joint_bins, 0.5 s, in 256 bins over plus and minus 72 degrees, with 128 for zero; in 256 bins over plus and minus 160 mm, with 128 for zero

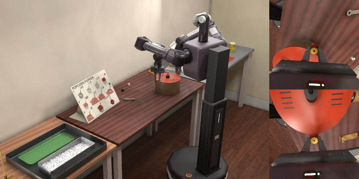R joints 112 34 -125 111 -62 10 -110, 437 -143 928, -1 1 -100, 100 8 0, 25. L joints 108 30 -119 112 -67 7 113, 424 113 928, 0 0 -100, 83 56 0, 25. Torso joints 749. Base. Camera -1632 1949 2146, 71 -55 -43, -61 -79 0

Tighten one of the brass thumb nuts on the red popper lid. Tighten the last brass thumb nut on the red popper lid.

118 133 140 127 118 122 228 0 137 124 117 130 138 132 28 1 129 128 128 128
